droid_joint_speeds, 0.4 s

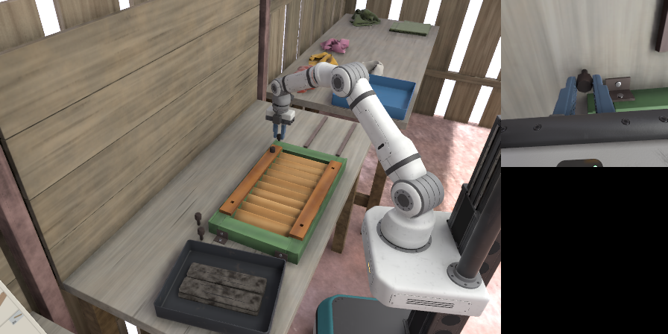R joints 51 50 70 0 60 59, 483 -516 846, -1 0 -100, -95 33 1, 21. Torso joints 426. Base. Camera 447 955 1733, 9 -81 -58, -99 -12 2

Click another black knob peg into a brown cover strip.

[0.00, -0.05, -0.03, 0.00, 0.08, 0.00, 1.00, 0.000, 0.000, 0.000, 0.000]
